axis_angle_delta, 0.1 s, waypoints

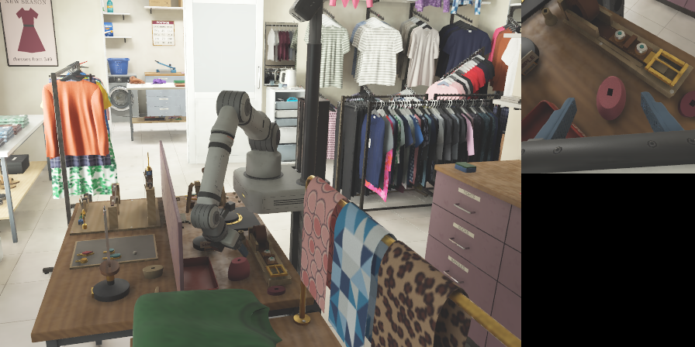R 276 404 114, -47 -47 -75, -69 72 -2, 83. Base. Camera 565 1736 786, -26 -92 -29, -96 27 2

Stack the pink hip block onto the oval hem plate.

position: -0.9 -0.7 -3.0; rotation: -0.30 0.87 -0.39 3.8
base: 0.1 0.0 -0.1
